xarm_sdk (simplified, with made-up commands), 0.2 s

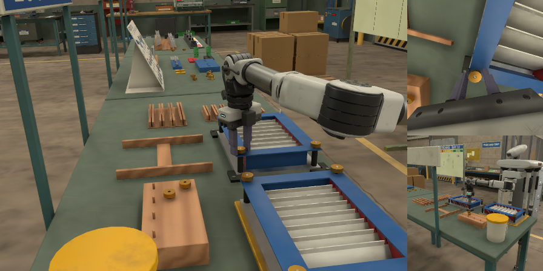R 686 -217 83, -1 0 -100, -89 -46 1, 35. Base. Camera 897 719 488, -11 -93 -36, -99 13 -3
arm.set_servo_cartesian([685.6, -216.7, 82.5, 179.3, 0.4, -62.4])
arm.set_gripper_position(271)
base.move(0.0, 0.0, 0.0)

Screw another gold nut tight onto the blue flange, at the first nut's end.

arm.set_servo_cartesian([685.5, -216.7, 82.5, 179.8, 0.2, -32.9])
base.move(0.0, -0.1, 0.0)
